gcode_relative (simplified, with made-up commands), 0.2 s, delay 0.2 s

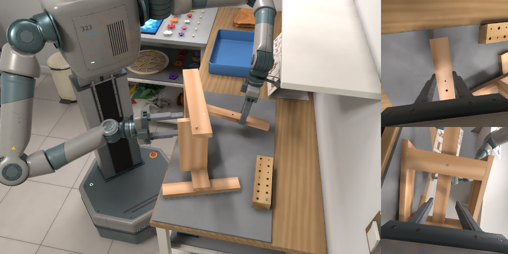R 402 129 968, 44 90 1, -7 2 100, 72. L 434 409 881, 1 -24 -97, 71 -68 17, 50. Base. Camera 1152 -303 1818, -60 38 -71, 54 84 -1

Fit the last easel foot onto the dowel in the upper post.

T1 G91 G1 X10.0 Y-5.8 Z43.0 A0.2 B0.1 C6.2 S71.6
T2 G91 G1 X16.5 Y-11.6 Z27.0 A-9.9 B-2.5 C0.3 S39.4
